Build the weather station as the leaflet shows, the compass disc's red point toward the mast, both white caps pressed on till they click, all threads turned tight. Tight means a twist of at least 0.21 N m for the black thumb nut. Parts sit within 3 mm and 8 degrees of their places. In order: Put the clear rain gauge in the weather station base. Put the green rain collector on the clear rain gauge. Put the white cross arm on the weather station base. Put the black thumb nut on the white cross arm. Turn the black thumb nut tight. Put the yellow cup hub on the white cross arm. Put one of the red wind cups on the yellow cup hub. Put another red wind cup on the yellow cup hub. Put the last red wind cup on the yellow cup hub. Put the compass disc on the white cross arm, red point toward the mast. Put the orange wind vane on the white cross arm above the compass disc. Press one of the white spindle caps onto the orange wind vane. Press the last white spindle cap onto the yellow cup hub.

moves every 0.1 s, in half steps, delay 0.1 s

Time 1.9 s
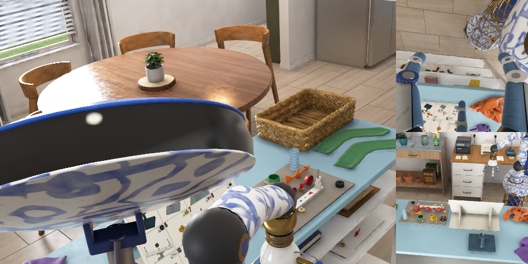C526 R525708466501600500406501466142t500418647i571541647m429541647e493614398

hold
R500494500
R500480500e500482500
R500464500e500464500
R500454500e500456500
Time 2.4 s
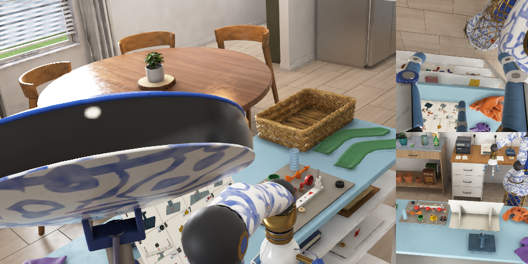C526 R525705466501600500406501466142t500418647i571541647m429541647e492613397

R500452500e500458498
R500456500e500458500
R500470500e502460504
Re502478504
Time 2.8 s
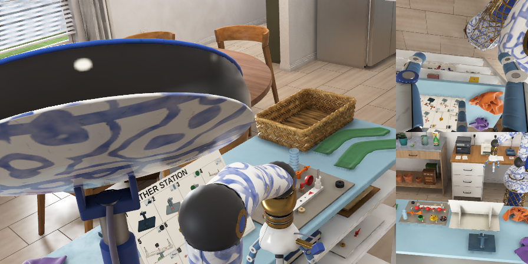C526 R525696466501600500406501466142t500418647i571541647m429541647e492603397

hold
hold
hold
hold
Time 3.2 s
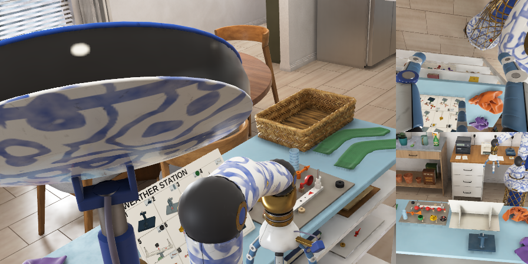C526 R525694466501600500406501466142t500418647i571541647m429541647e493601398

hold
B502497501
B505492504
B509486507
B512479509
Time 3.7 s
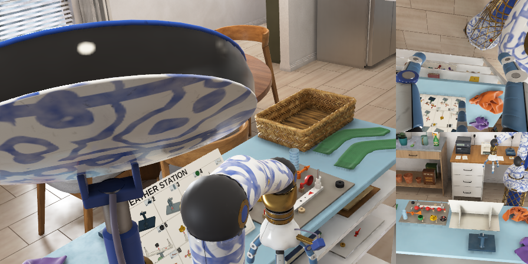C526 R526694468501600500406501465142t500418647i571541647m429541647e494601399

B515474511
B519469514
B523464516
B526460518
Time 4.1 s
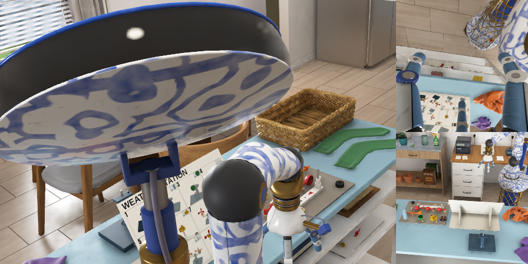C526 R532694480501600500408501461142t500418647i571541647m429541647e501601409

B528455520
B530451521
B533448523
B534446524
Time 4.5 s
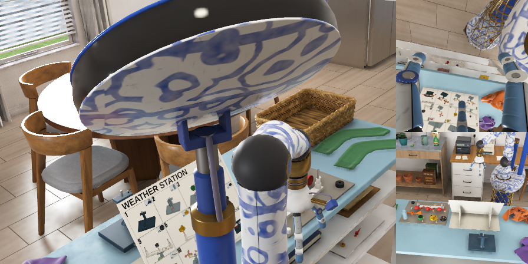C526 R541694502501600500410501456142t500418647i571541647m429541647e514601427

B536443526
B538440527
B537440526
B538440527
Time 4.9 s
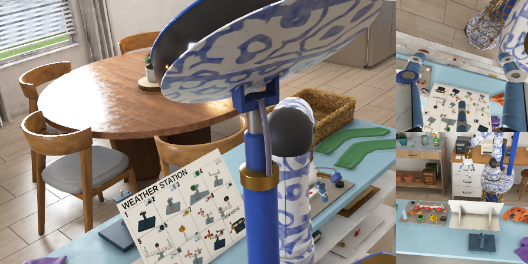C526 R549694529501600500414501449142t500418647i571541647m429541647e528601452

B538440527
B539439527
B537441526
B536443525
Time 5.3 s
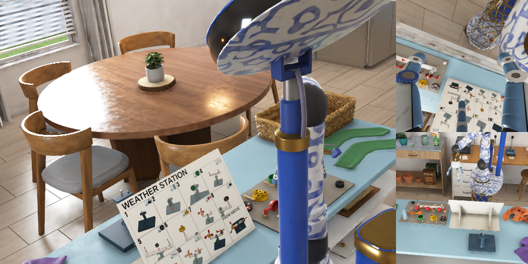C526 R556694558500600500419500442142t500418647i571541647m429541647e542601479

B535445524
B532449523
B530452522
B528455520
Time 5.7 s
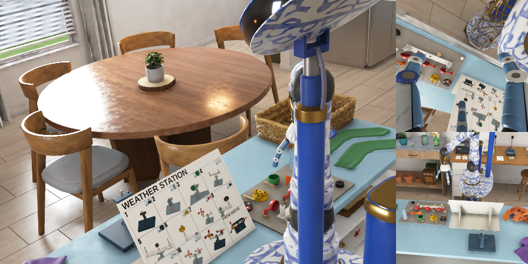C526 R560694583501600500423501436142t500418647i571541647m429541647e552601505

B524461517
B522465516
B519470513
B515475511
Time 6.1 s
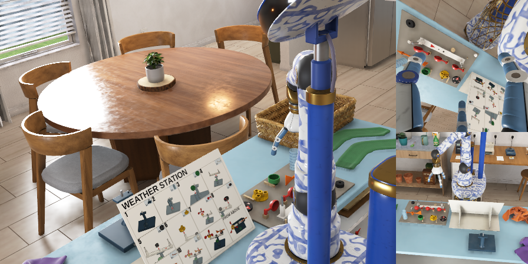C526 R562694602500600500427501432142t500418647i571541647m429541647e558601524

B511481509
B508486506
B505493503
hold
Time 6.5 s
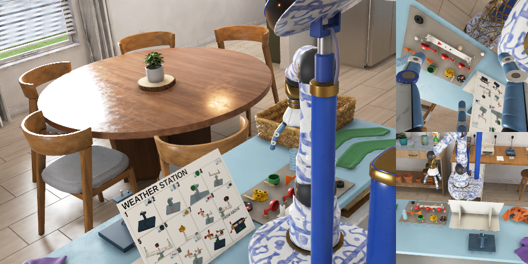C526 R562694610500600500428501431142t500418647i571541647m429541647e560601534

hold
hold
hold
hold
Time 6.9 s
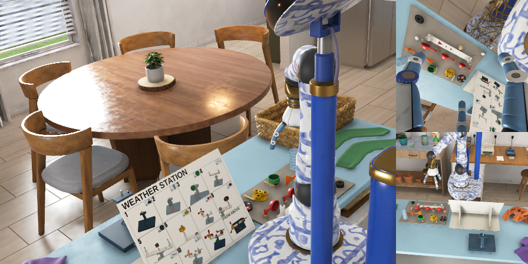C526 R562694611500600500428501430142t500418647i571541647m429541647e560601535

hold
R485504509500498500500t500505500i496498500m504498500
R465510520500494500500t500510500i491495500m509495500
R442520533500490500500t500512500i490494500m510494500
